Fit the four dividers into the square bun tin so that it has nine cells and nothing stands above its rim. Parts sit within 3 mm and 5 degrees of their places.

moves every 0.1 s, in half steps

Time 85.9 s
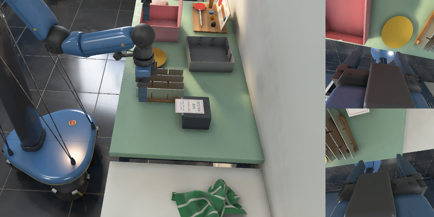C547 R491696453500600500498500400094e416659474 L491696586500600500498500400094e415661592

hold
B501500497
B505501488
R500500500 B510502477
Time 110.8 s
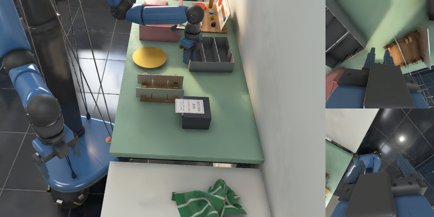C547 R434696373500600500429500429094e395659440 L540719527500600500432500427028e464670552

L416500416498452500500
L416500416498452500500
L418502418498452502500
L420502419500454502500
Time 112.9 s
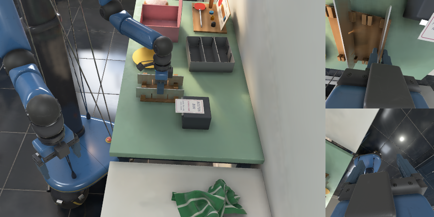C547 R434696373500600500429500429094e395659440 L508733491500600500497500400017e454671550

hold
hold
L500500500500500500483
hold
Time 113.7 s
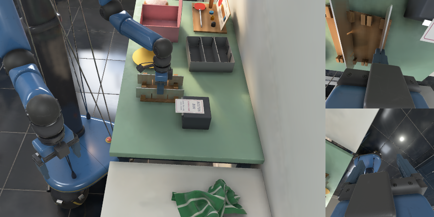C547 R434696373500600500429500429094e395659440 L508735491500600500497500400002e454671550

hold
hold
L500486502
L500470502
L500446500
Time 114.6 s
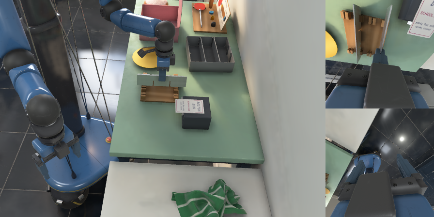C547 R434696373500600500429500429094e395659440 L510716493500600499497499400002e455671550

L548486550
L563496567500498498500
L572500577
L576500581502498496500
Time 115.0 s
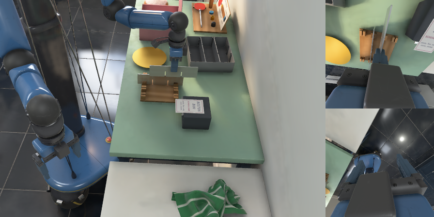C547 R434696373500600500429500429094e395659440 L524716509500600499498499400002e457671551

L576500581502498496500
L576500581
L576500579502498496500
L576500579
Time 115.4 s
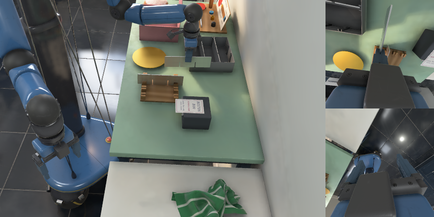C547 R434696373500600500429500429094e395659440 L541716526502600500499500400002e463670552

L576500581500498498500
L578498581500498498500
L576498581502498496500
L574500579502498496500
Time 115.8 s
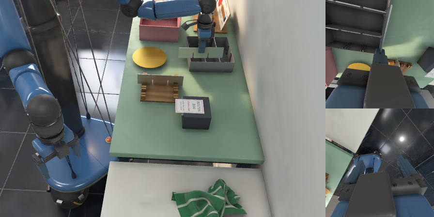C547 R434696373500600500429500429094e395659440 L557716544504600500501500400002e475668553

L571502575
L561502563
L548504550500498498500
L533506533
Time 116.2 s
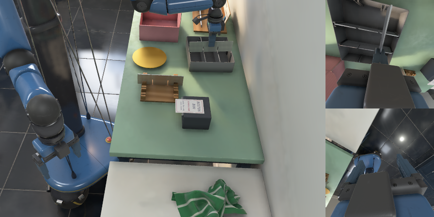C547 R434696373500600500429500429094e395659440 L570717557505600499502499400002e486663557

L519504519502500498500
L506500510502500498500
L500498502
hold
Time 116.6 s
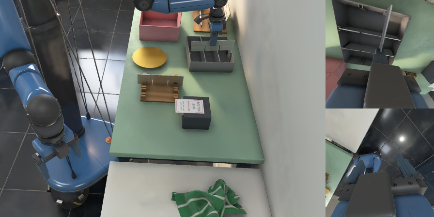C547 R434696373500600500429500429094e395659440 L571717559506600500502500400002e488662558

hold
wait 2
L500502500
L500506500
L500508500
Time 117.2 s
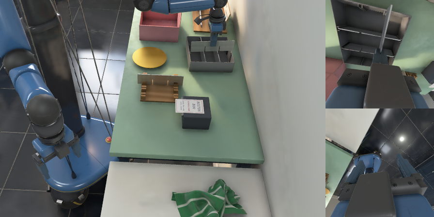C547 R434696373500600500429500429094e395659440 L571718559505600500502500400002e488662558

L500508500
L498508500
L494508500
L494506500500500502500
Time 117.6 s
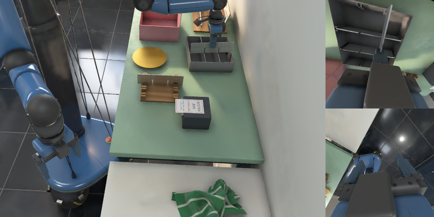C547 R434696373500600500429500429094e395659440 L571720559506600500502500400002e488663558

L496506500500500504500
L500508500498500506500
L502508500498500508500
L502508500500500508500
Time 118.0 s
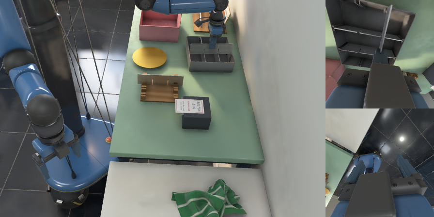C547 R434696373500600500429500429094e395659440 L571722559501600500502499400002e490661558

L502510500
L502506500
L500502500
hold
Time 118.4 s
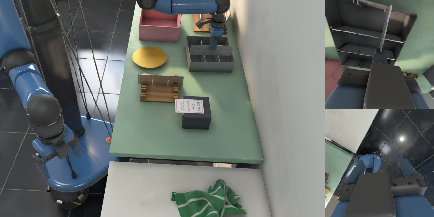C547 R434696373500600500429500429094e395659440 L571724559499600500502500400002e492661558

hold
hold
L500512500
L500524500
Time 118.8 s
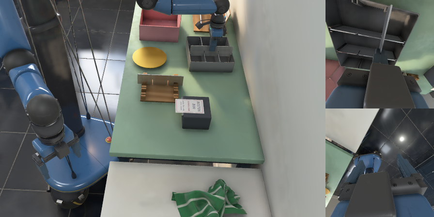C547 R434696373500600500429500429094e395659440 L571726559499600500502500400002e492660558

L500532500
L500536500
L498534500
L498528500
